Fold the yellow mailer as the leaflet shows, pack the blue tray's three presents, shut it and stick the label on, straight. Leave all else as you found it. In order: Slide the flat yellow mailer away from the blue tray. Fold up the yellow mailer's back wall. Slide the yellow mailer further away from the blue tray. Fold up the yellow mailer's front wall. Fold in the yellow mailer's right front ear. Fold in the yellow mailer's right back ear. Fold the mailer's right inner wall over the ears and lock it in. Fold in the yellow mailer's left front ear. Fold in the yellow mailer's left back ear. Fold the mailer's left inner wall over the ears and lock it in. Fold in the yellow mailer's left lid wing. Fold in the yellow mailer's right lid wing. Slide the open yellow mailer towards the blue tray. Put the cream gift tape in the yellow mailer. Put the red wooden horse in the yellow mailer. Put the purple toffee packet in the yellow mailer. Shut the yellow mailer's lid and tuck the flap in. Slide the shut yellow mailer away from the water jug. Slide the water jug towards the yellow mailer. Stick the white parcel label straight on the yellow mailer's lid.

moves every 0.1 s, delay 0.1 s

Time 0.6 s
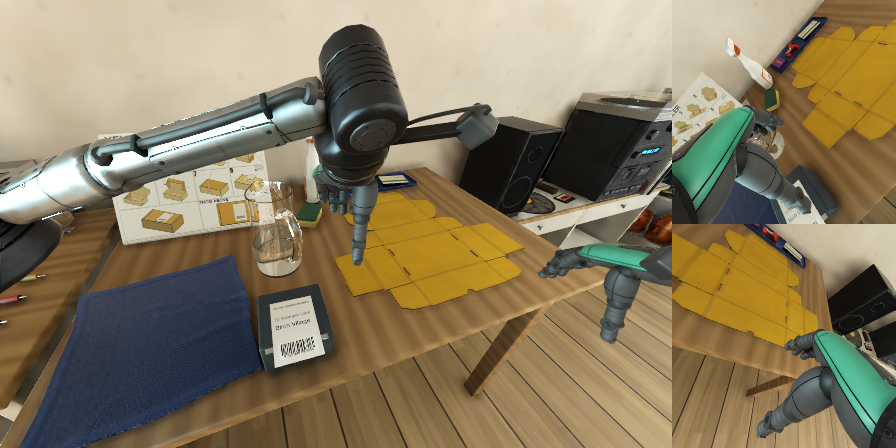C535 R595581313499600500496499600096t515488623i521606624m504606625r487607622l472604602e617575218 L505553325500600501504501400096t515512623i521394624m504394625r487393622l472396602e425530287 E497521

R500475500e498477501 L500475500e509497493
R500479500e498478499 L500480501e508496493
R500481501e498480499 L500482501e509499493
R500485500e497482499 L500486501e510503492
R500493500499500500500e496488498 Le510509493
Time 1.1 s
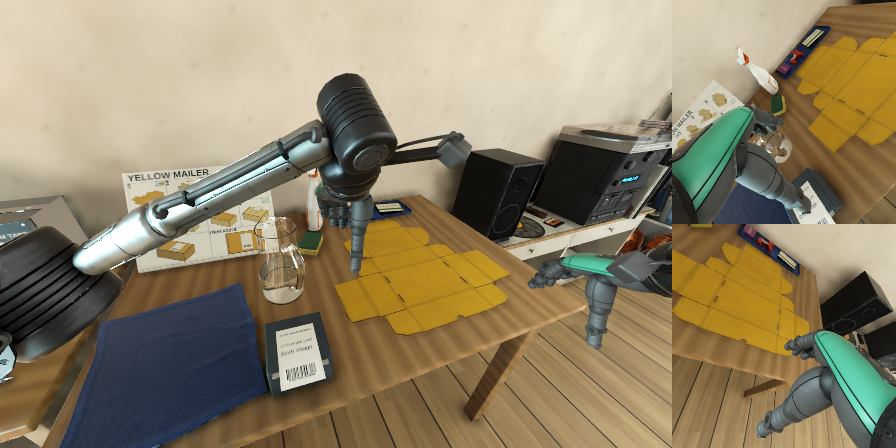C531 R595584320500600500496500600096t515488623i521606624m504606625r487607622l472604602e616579226 L505557332500600501504501400096t515512623i521394624m504394625r487393622l472396602e429544291 E497521

R500500500e496496499 L500500501499500500500
hold
L500500501500500500500
hold
hold
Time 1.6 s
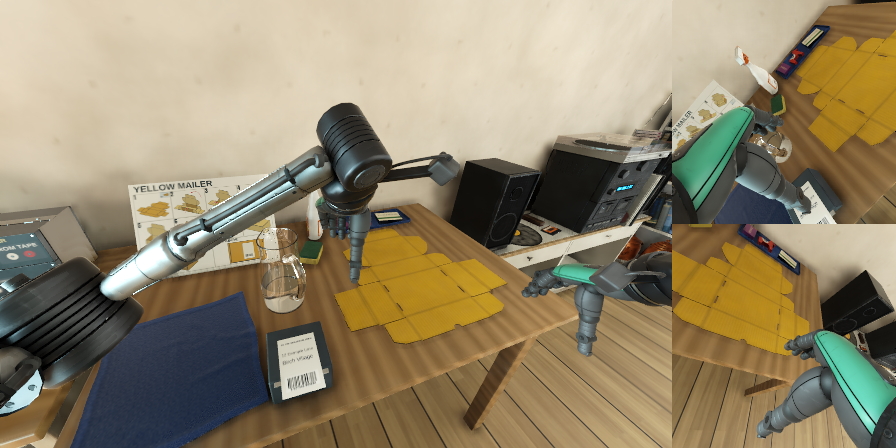C530 R595588322499600499496501600096t515488623i521606624m504606625r487607622l472604602e614580227 L505561335500600500504500400096t515512623i521394624m504394625r487393622l472396602e432551291 E497521

B500498501
B500494502
B499488504
B499481506
B499475508
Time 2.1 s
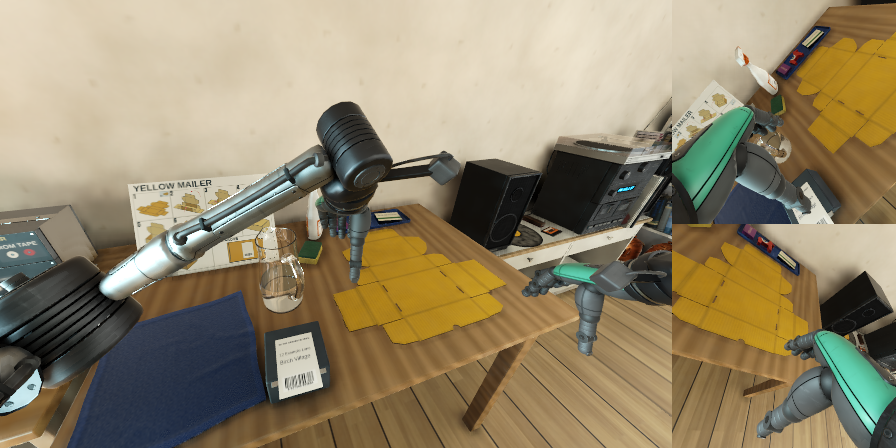C530 R595587322500600499496501600096t515488623i521606624m504606625r487607622l472604602e614580227 L505561335501600500504500400096t515512623i521394624m504394625r487393622l472396602e432550291 E497521

B499470509
B499465511
B499460513
B499456514
B499452515
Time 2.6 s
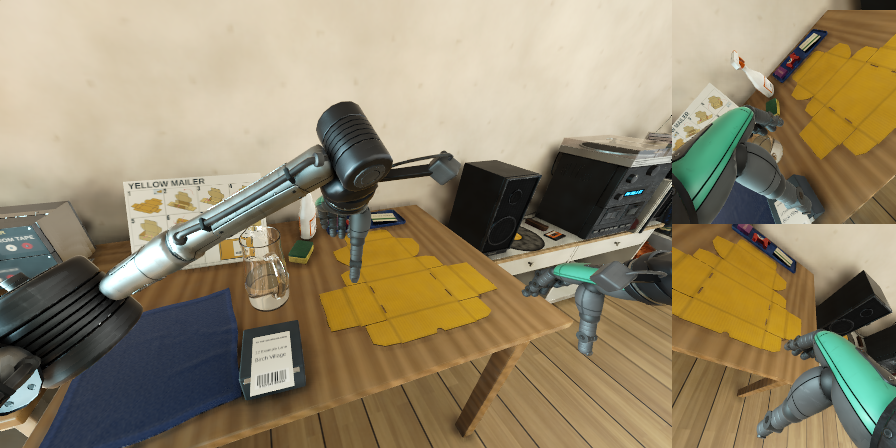C530 R595587322500600499496501600096t515488623i521606624m504606625r487607622l472604602e613580227 L505560335500600500504500400096t515512623i521394624m504394625r487393622l472396602e430550292 E497521

B499448516
B499445518
B499442518
B499441519
B499439519
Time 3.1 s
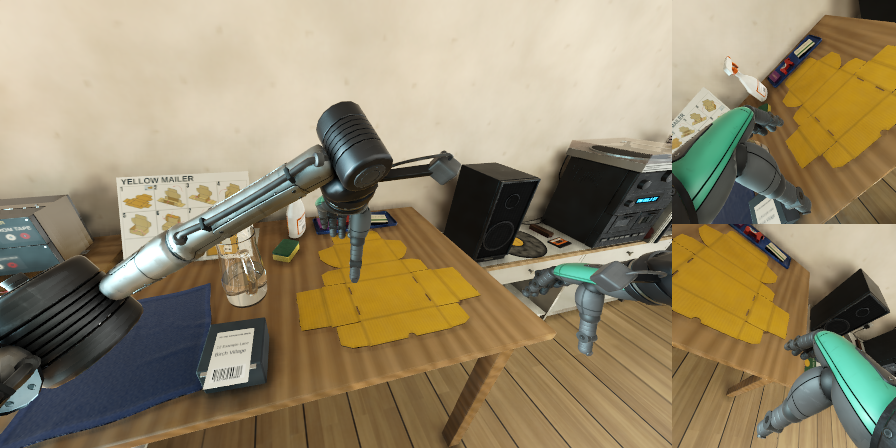C530 R595587322500600499496501600096t515488623i521606624m504606625r487607622l472604602e612580227 L505560335500600500504500400096t515512623i521394624m504394625r487393622l472396602e429550292 E497521

B499439520
B499439519
B499440519
B499441519
B499442519
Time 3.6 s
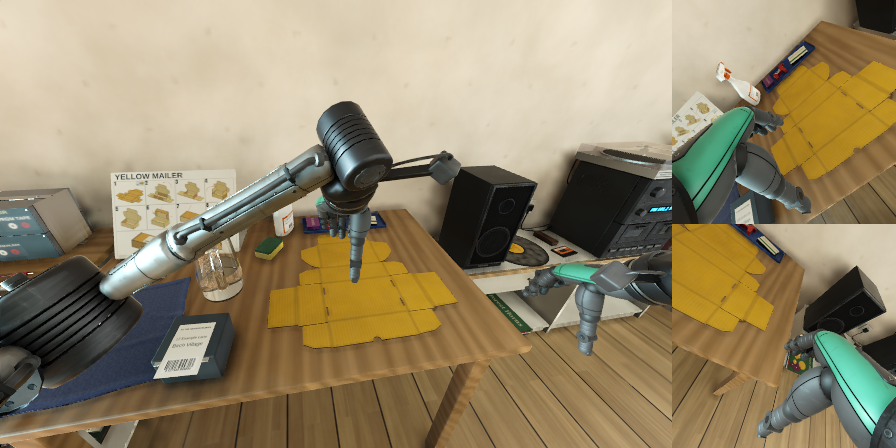C530 R595588322500600499496501600096t515488623i521606624m504606625r487607622l472604602e611580227 L505560335500600500504500400096t515512623i521394624m504394625r487393622l472396602e429550292 E497521

B498445517
B498448516
B499452515
B499455515
B499460513
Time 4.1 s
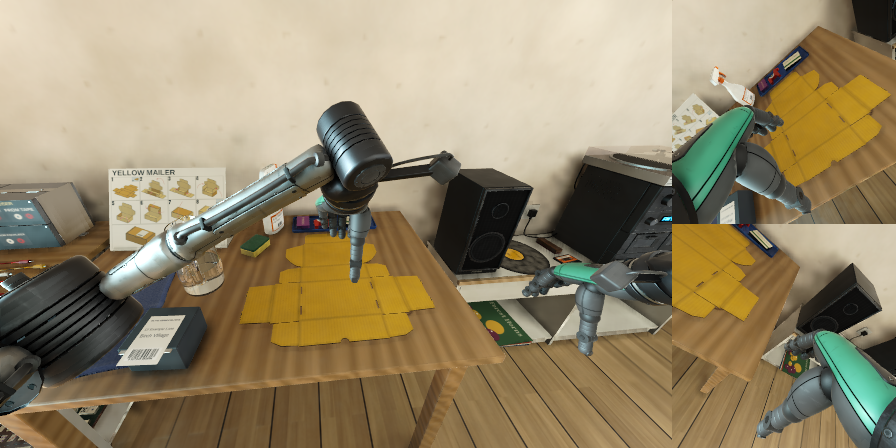C530 R594588322499600500496500600096t515488623i521606624m504606625r487607622l472604602e612580227 L505560335500600500504500400096t515512623i521394624m504394625r487393622l472396602e430550292 E497521

B499465511
B499470509
B499475508
B499481506
B500488504
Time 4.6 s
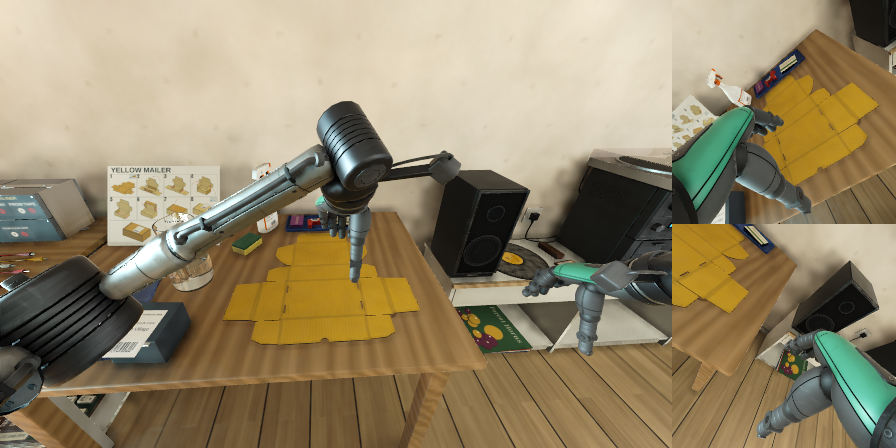C530 R594588322499600499496501600096t515488623i521606624m504606625r487607622l472604602e613580227 L505560335500600500504500400096t515512623i521394624m504394625r487393622l472396602e430550292 E497521

B500494502
hold
hold
hold
hold
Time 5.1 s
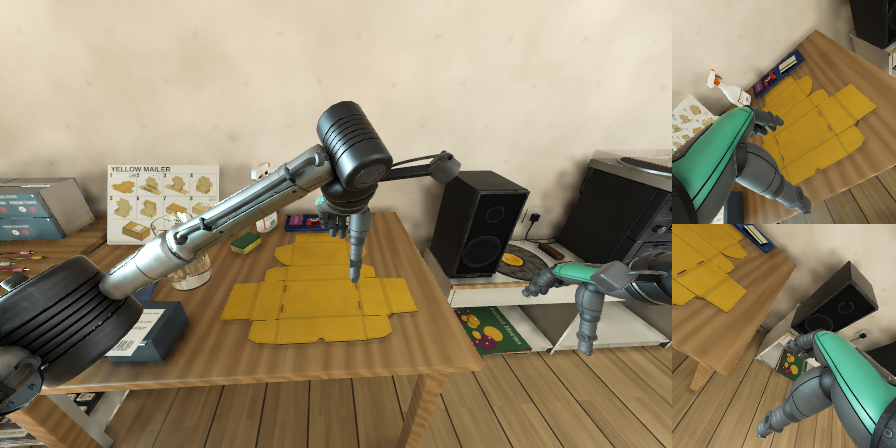C530 R595587322500600499496501600096t515488623i521606624m504606625r487607622l472604602e615580227 L505560335500600500504500400096t515512623i521394624m504394625r487393622l472396602e432550291 E497521

hold
E502510
E508535
E515564
E520584
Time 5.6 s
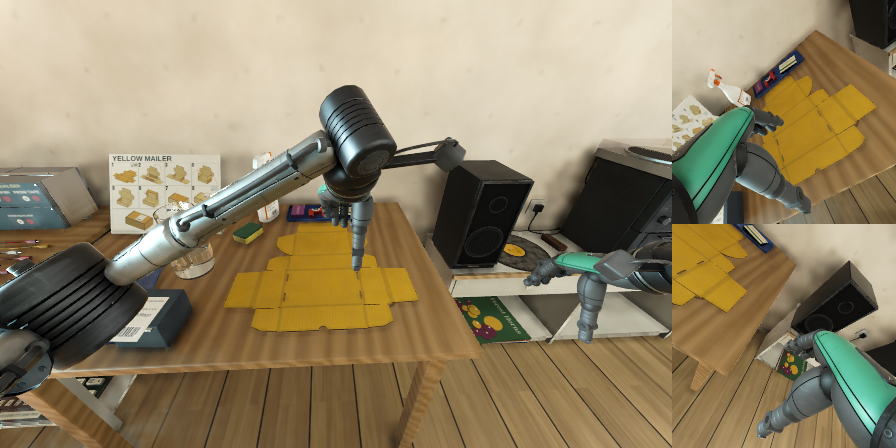C534 R596586321500600499498501600096t515488623i521606624m504606625r487607622l472604602e615579226 L507559335500600500503500400096t515512623i521394624m504394625r487393622l472396602e433549293 E498525

E519580
E514556
hold
hold
hold
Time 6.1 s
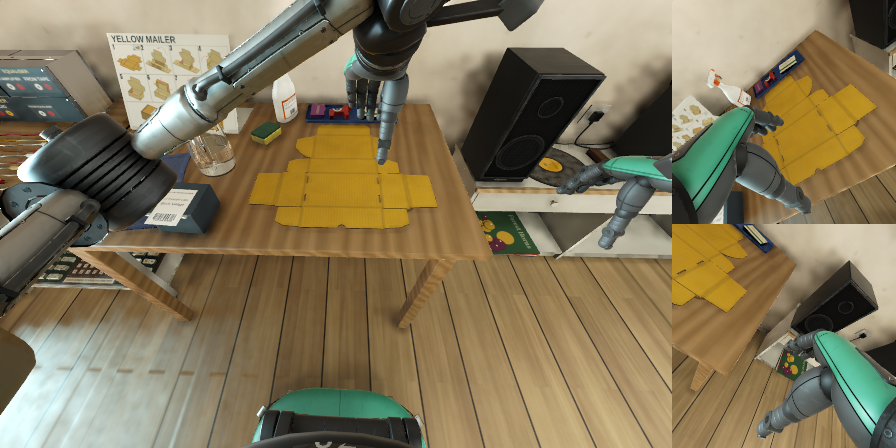C552 R603579317500600499505501600096t515488623i521606624m504606625r487607622l472604602e614572221 L515552338500600500495500400096t515512623i521394624m504394625r487393622l472396602e438542301 E503543

hold
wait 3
L499499505500500499500
L495499519500501498500e498506499
L488501538499501496500e497514497
L477506557499501495500e496521495
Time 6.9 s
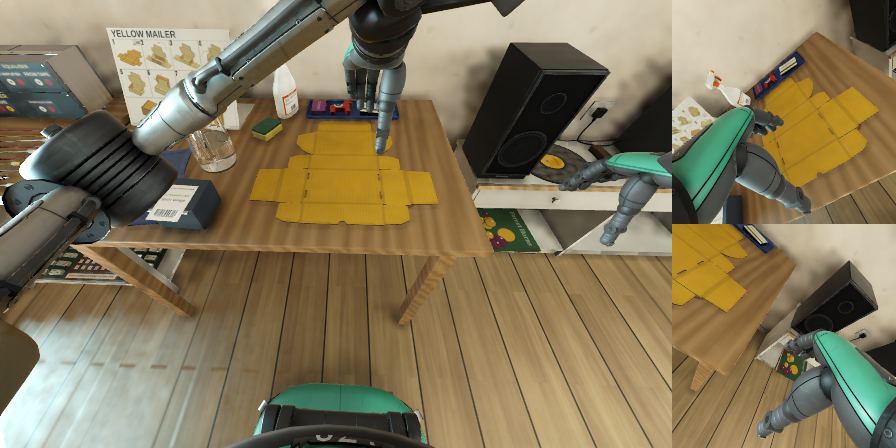C552 R603579317499600500506501600096t515488623i521606624m504606625r487607622l472604602e614572221 L514552343502600500494500400096t515512623i521394624m504394625r487393622l472396602e438543302 E503543

L462515571500500495500e493525493
L443530579e491529491
L426547579e489532489
L413563570500498503500e489532487
L408574554499498506500e490530486
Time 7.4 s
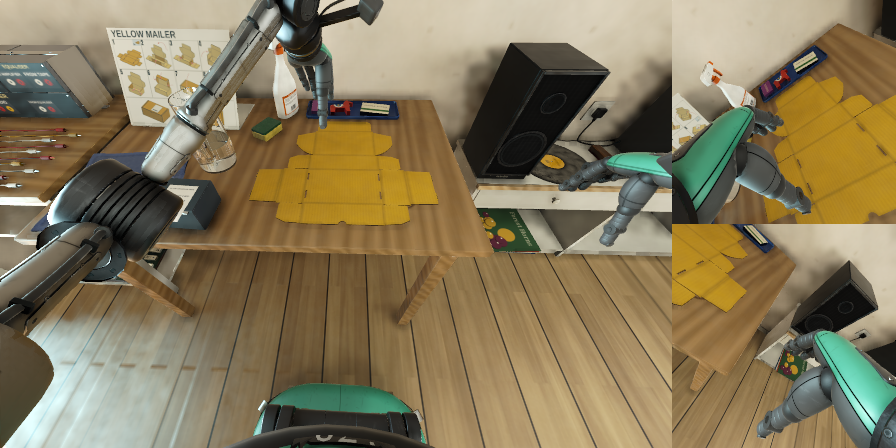C552 R603579317499600499506501600096t515488623i521606624m504606625r487607622l472604602e614572220 L488566379507600498494498400096t515512623i521394624m504394625r487393622l472396602e435555298 E503543

L412577536498499508500e490527486
L425570519498500509500e492522487
L446553508498500508500e495516490
L470530502
L489512500
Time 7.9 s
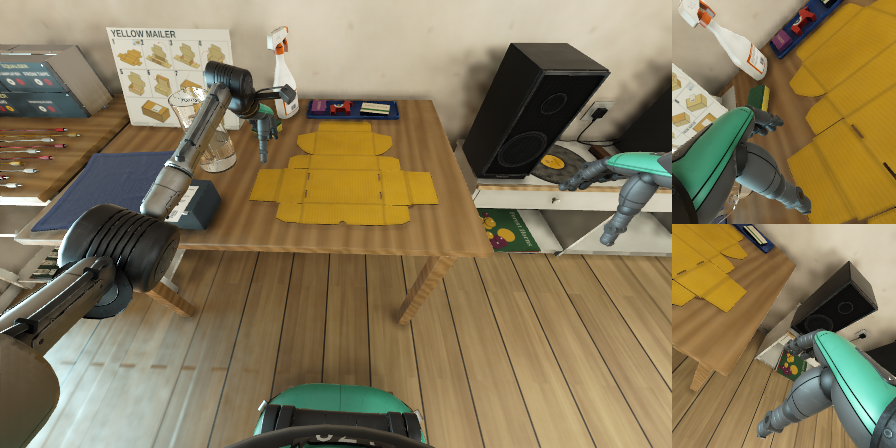C552 R603579317500600500506500600096t515488623i521606624m504606625r487607622l472604602e614572221 L451599393495600493495493400096t515512623i521394624m504394625r487393622l472396602e431566292 E503543

hold
L500499500
hold
hold
R488507517t500501500i500499500m500499500r500499500l500499500 L500503500t500499500i500501500m500501500r500501500l500501500
R477514535499500499500t500503501r500497500l500498501 L500507500t500497501r500503500l500502501
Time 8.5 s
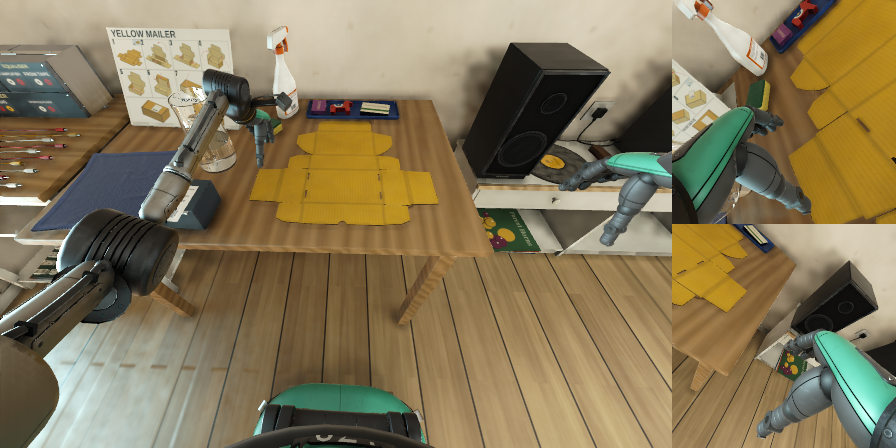C552 R603579317500600499506501600096t515488623i521606624m504606625r487607622l472604602e614572221 L450601393495600493495493400096t515512623i521394624m504394625r487393622l472396602e430568291 E503543

R472517544t500515504i500491503m500493501e505488539 L500510500t500485504i500509503m500507501r500503500
R471517545499500499500t500502501i500498501m500497500e495499543 L500510501t500498501i500502501m500503500
R471518544l500499501e485509545 L500509500l500501501
R471517544500500499500i500503499 L500508499
R470518544499500499500t500497499 L500510499t500503499
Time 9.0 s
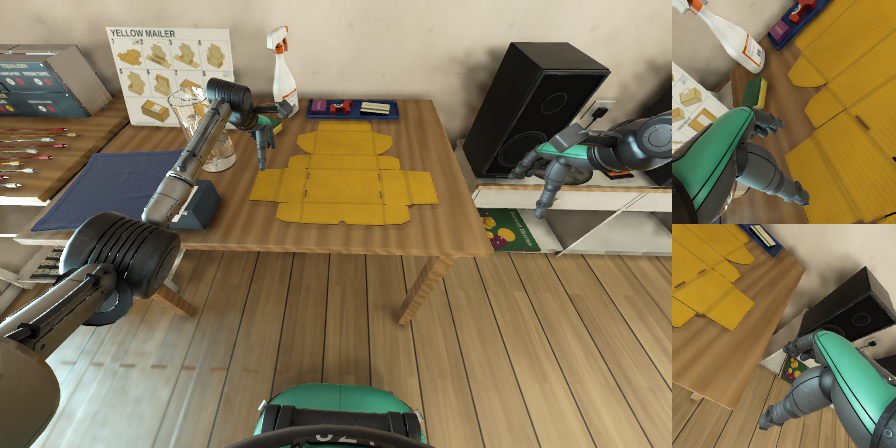C552 R590587337501600497505503600093t515494625i521601626m504602626r488604622l472602603e614569239 L450605393495600493496493400093t515506625i521399626m504398625r488396622l472397603e431569290 E503543

R469517544 L500509500i500499500
R469517544500500499500 L500509500
R470517544500500499500l500501500 L500509500
R470517544 L500509500
R470518544500499499500 L500509500
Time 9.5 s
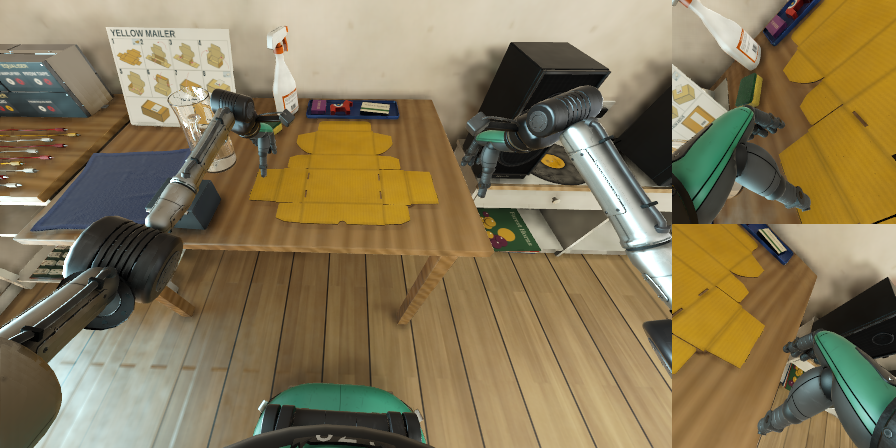C552 R575596360503600495505505600096t515491624i521601626m504603625r487604622l472602604e599573262 L450610393495600493496493400096t515509624i521398626m504397625r488396622l472398604e431570290 E503543

R470518544500499499500 L500509500
R470518543499500499500 L500509500
R474522538 L500509499
R479527530500500499500 L500509499
R488533517 L500509499
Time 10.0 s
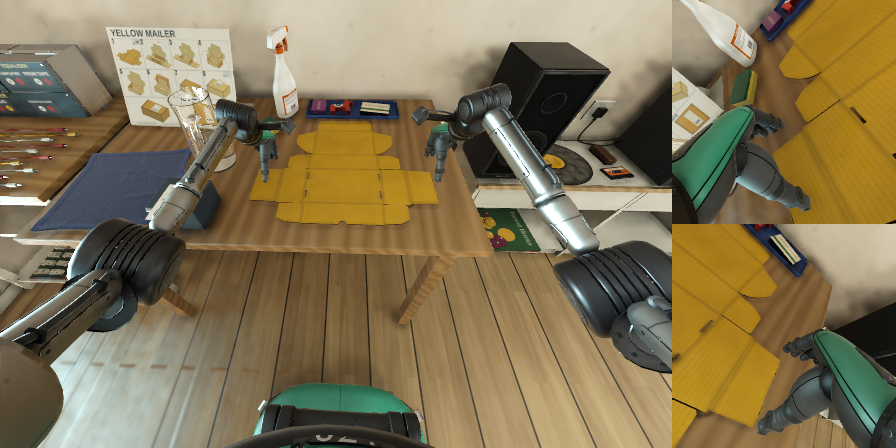C552 R561606381504600492505508600096t515491624i521601626m504603625r488604622l472601604e580569280 L450615393495600493495493400096t515509624i521398626m504397625r488396622l472398604e432571289 E503543

R494533507 L500508500
R499522501
R500508500
L500499500
hold
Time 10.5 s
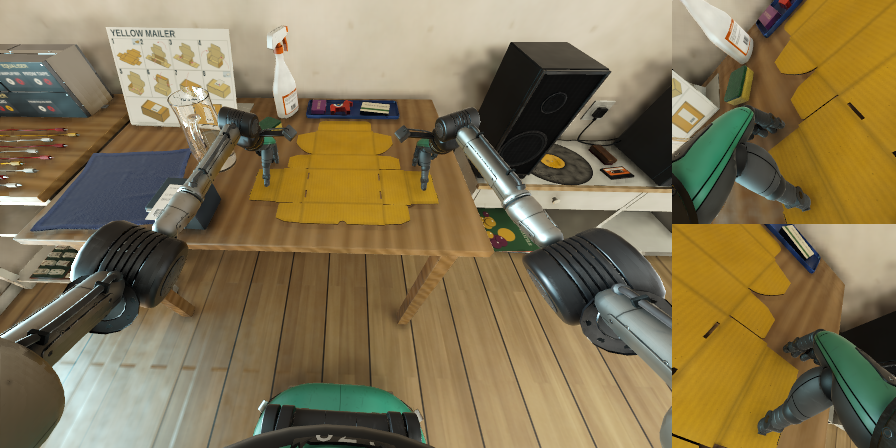C552 R558618386505600492504507600096t515491624i521601626m504603625r487604622l472601604e573569282 L450618393495600493495493400096t515509624i521398626m504397625r488396622l472398604e432571289 E503543

R500501499 L499501499
R499506500 L497506499
R499511501 L495511498
R499510501 L496510499
R499505499 L498506497
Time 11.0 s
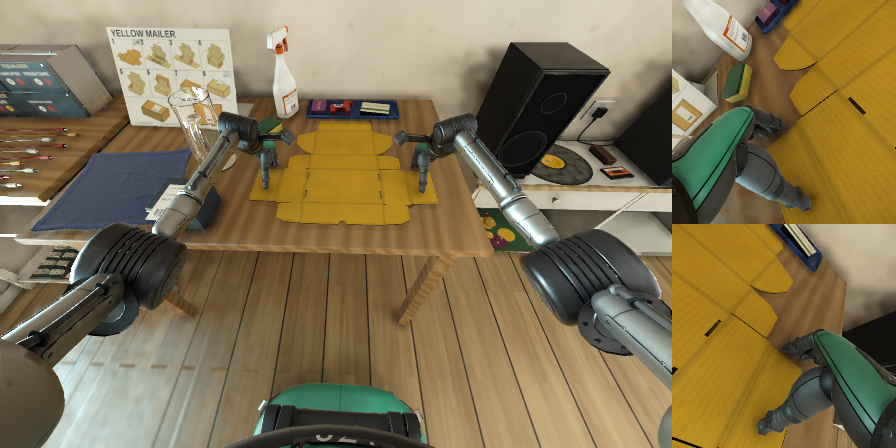C552 R558621386505600492504507600096t515491624i521601626m504603625r487604622l472601604e572569282 L448621392495600493496493400096t515509624i521398626m504397625r488396622l472398604e432572289 E503543

R500503488 L499503487
R500502476 L499502476
R500502470 L498502470
R499503469 L498501468
R499503469 L499501469
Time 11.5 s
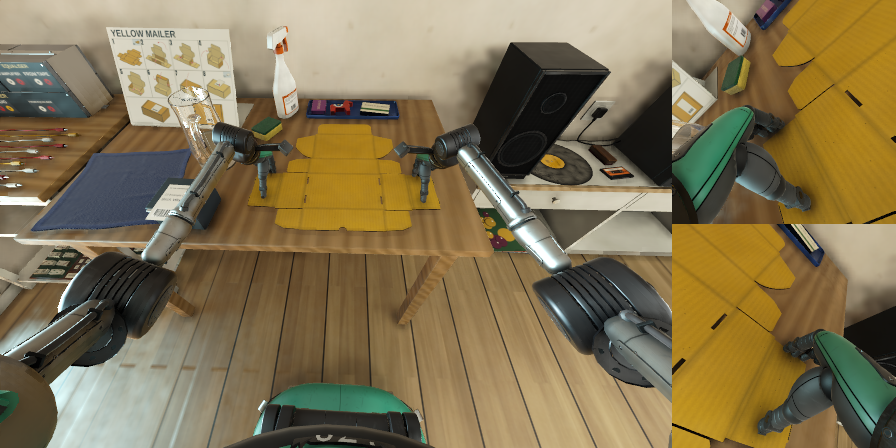C552 R557622377505600493504506600096t515491624i521602625m504603625r487604622l472601604e578576276 L448622384495600495496494400096t515509624i521398625m504396625r488396622l472398604e427579282 E503543

R499502469 L500501469
R499502469 L499501469
R499502469 L499501469i500498499m500502501
R499501471 L499501471
R499501472 L499501472
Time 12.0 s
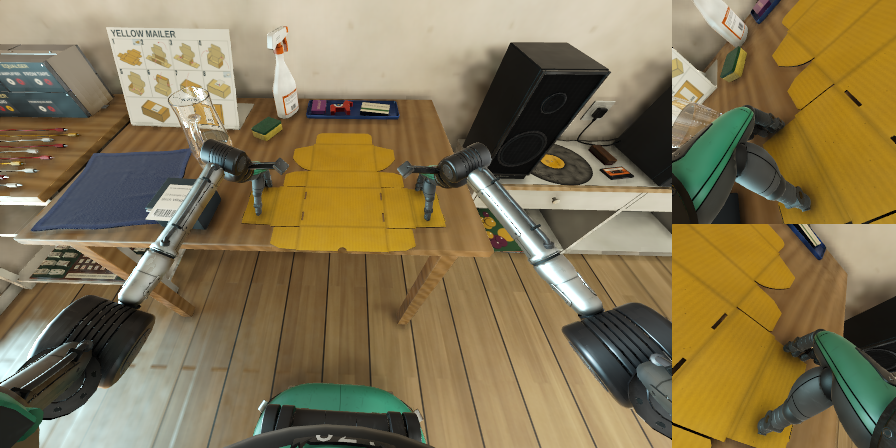C552 R556623362505600494505506600096t515491624i521602625m504604625r488604622l472601604e586582264 L447622368495600495496494400096t515509624i521399626m504396625r488396622l472398604e419587270 E503543

R499501473 L499502473m500503500
R499501475i500501499 L499501475
R499501484m500498500 L499501483i500496498
R499501494499500500500 Li500495498
hold
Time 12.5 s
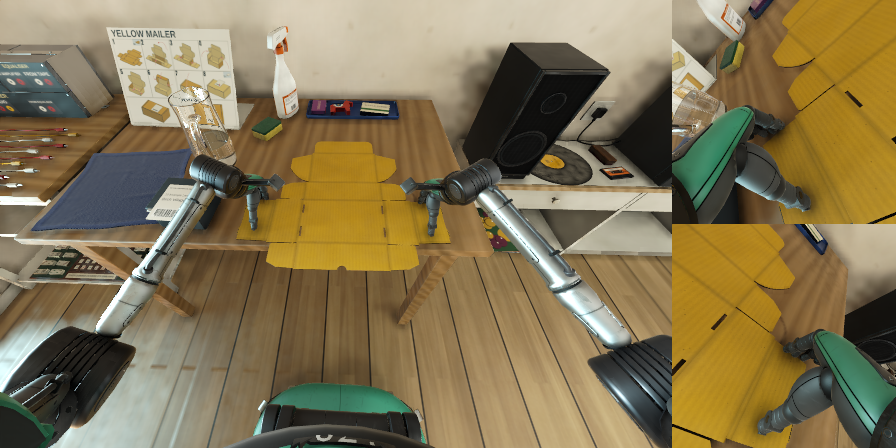C552 R556622351505600494505506600096t515491624i521601626m504603625r487604622l472601604e592585255 L446622358494600495496494400095t515509624i521400626m504398625r488396622l472398604e414591260 E503543

R500501500i500504498m501499501 Li501495498
R501498500t500503501i501502499m500497501r500497500l500499500 L502500499t500502500m500498501r500498500l500498499
R502483501498499503500t500505501m500498500 L513491493500500499500i500496499m500497501
R503468503497499506500t500511502i500499500m500497500 L526483486501500499500m500497501
R505466506495498510500t500518503i500496501m500496500 L539485479502500499500i500497499m500498500
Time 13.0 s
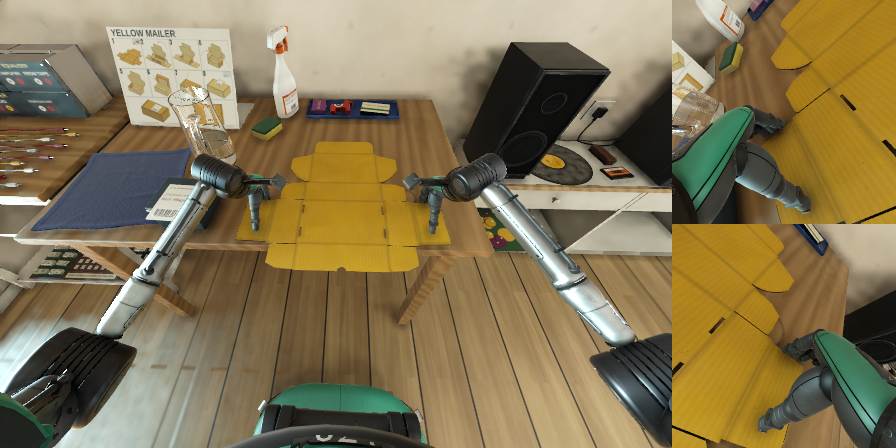C552 R556618351502600492504508600090t515495625i521598626m504600626r488601622l473597606e592584255 L450620355495600494496494400096t515511623i521397625m504396626r487395622l472397603e415591260 E503543

R507476508493497514500t500520502i500494501m500495500 L547494474502500499500m500499499
R508484509492497516500t500492498i500505498m500501500 L550499473501500498500
R508488509493497516500 L550500473501500498500
R508489509493497516500i500510497 L549500473501500498500
R508490509492497516500i500506498 L550500473502500498500
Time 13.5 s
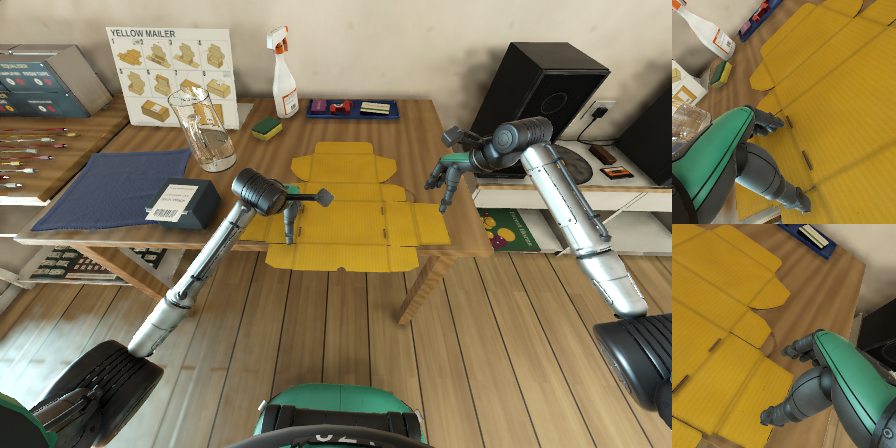C552 R559608355478595480495520598085t515497625i521595627m504599626r488601622l473596606e592580261 L474617342497600498496498400096t515511623i521397625m504395625r487394622l472397603e423596256 E503543

R508490509492497516500 L550500473502500498500
R508492509492497516500 L546502475502499498500
R508492509493497516500 L529510483506499499500
R507492509493497515500 L511516491511500499500e491503483
R506491509493497515500 L500515495515501499500
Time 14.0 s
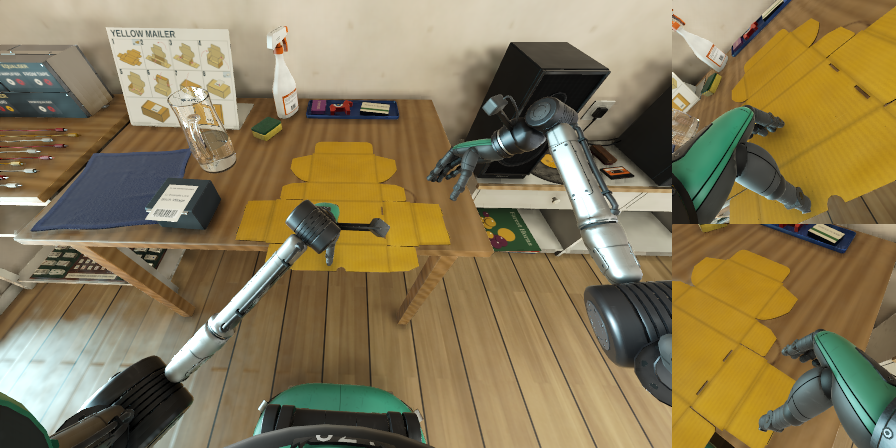C552 R562603359454582465482530594089t515494624i521596627m504600626r488601622l473596606e589574270 L494620332500600505497505400096t515511623i521397625m504394625r488394622l472397603e433600251 E503543

R506491509492498515500 L499508496518500499500
R503493506493499511500 L500504495518500499500
R500495503494501506500 L500502495519500499500
R498495501494501504500 L499502496519500499500
R498495501494501504500 L499502496519500499500
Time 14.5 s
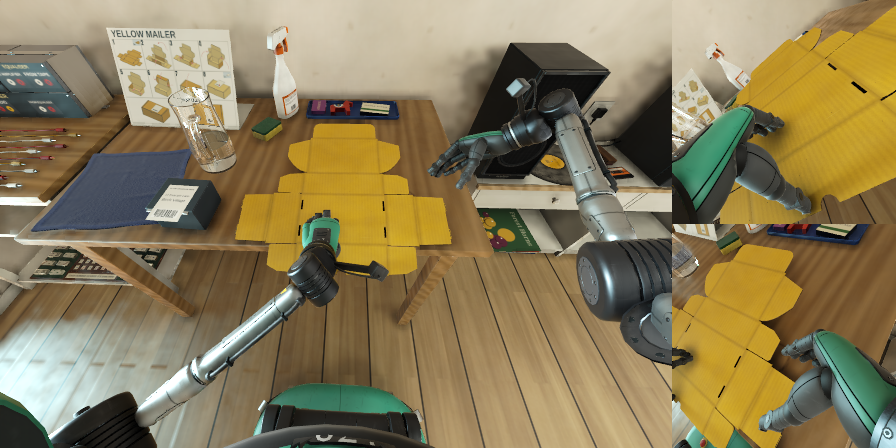C552 R563599362440566455474537589089t515494624i521596627m504600626r488601622l473596606e585565279 L494623331501593536497536407096t515512623i521397625m504394625r488394622l472396603e425601241 E503543

R498495502495501504500 L499502496519500500500
R498496502495502503500 L499503496519500500500
R498495502494502504500 L499504497519500499500e493499489
R495495502494501504500 L499503497518500499500
R483496501 L499502499512500500500t501499500
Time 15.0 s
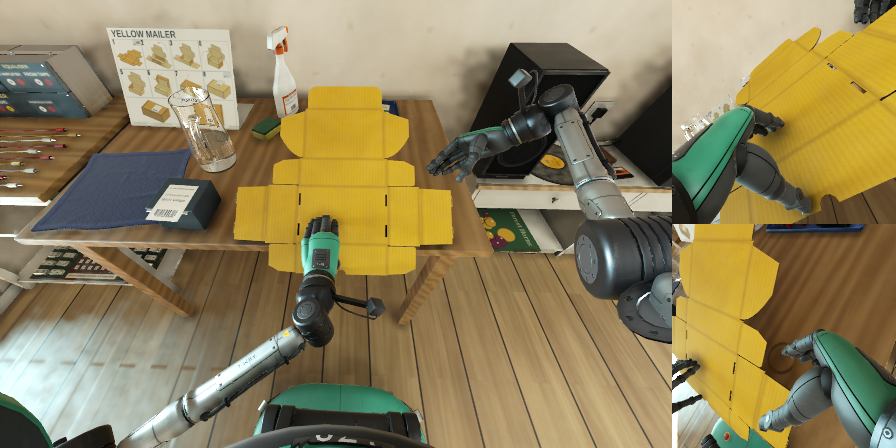C552 R562596362434556450473544586089t515494624i521596627m504600626r488601622l473596606e583560284 L494623330503577564497564423096t515512623i521397625m504394625r488394622l472396603e421601232 E503543

R469498501
R462499500 Lt501499500
R461499501
R461499501
R462498500 Lt500498500
